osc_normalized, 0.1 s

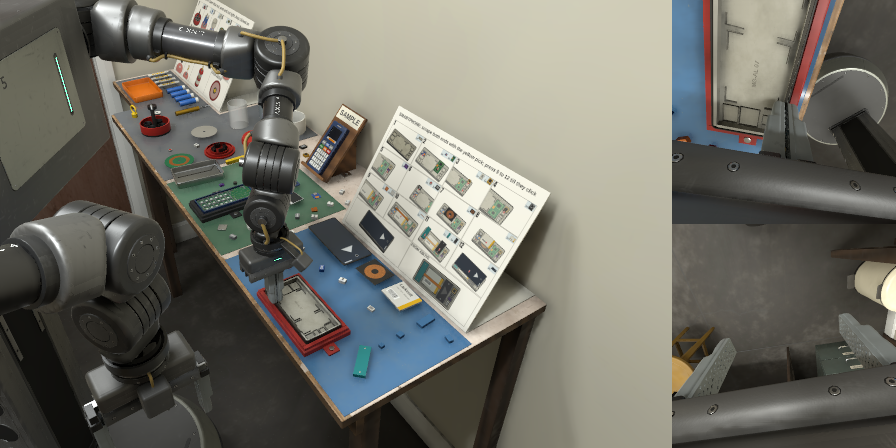R 400 -330 178, 0 0 -100, 73 68 0, 110. L 454 59 39, 0 0 -100, -76 -64 0, 2. Base. Camera 666 -714 797, -10 80 -60, 99 12 0

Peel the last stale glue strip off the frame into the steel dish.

[0.000, 0.000, 0.000, 0.000, 0.000, 0.000, -1.00, 0.012, -0.013, 0.031, 0.000, 0.000, 0.000, 0.95, 0.000, 0.000, 0.000]
